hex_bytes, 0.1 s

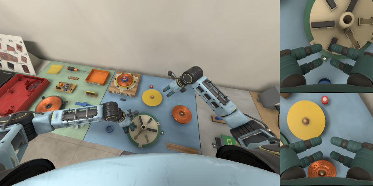R 191 556 381, -22 94 26, 76 0 65, 15, tips 19 -15 109, 19 16 109, -19 16 109, -19 -16 109. L -55 623 187, 32 95 7, 22 -1 -97, 15, tips 19 16 109, 19 -15 109, -19 -16 109, -19 16 109. Base. Head -4 57. Camera 673, 0 84 54, 100 0 0

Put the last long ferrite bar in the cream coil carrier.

800800800800800800DDD8008008008008008008008008008008008007C97B77E484B808720DDD800800800800800800800800800800800800800800800800800
